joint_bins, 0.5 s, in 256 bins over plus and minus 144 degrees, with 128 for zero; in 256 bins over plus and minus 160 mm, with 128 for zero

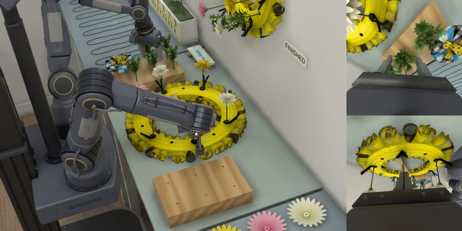R joints 31 14 13 105 27 66 -112, 422 -214 120, 11 73 -68, -99 16 1, 2. L joints -1 9 9 105 -30 66 61, 420 241 134, 11 9 -99, -63 77 0, 66. Torso joints 455. Base. Camera 59 -1426 1136, 19 77 -61, 94 -31 -10

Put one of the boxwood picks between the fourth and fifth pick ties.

129 131 128 130 128 125 125 1 128 129 128 129 128 127 128 153 128 128 128 128
